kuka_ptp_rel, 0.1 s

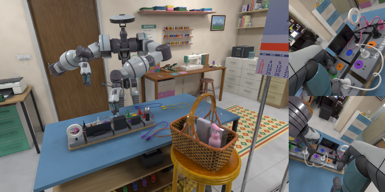R joints 58 62 -32 125 52 -86 45, 630 -310 256, 0 0 -100, 100 1 0, 8, tips 24 38 134, 26 79 135, 9 54 93. L joints 103 12 -106 85 47 -65 77, 783 -137 91, 3 10 -99, -98 18 -1, 9, tips 24 -37 133, 26 -79 135, 9 -55 93. Torso joints 519. Base. Camera 1792 -115 576, -92 16 -35, 19 98 -4

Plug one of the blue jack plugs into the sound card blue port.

R: PTP_REL {A1 -0.15, A2 -1.77, A3 -1.44, A4 1.49, A5 -2.44, A6 -1.18, A7 1.89}
R: GRIP(8.5)
L: PTP_REL {A1 0.80, A2 2.12, A3 0.69, A4 2.19, A5 0.86, A6 -0.18, A7 -0.14}
L: GRIP(9.6)
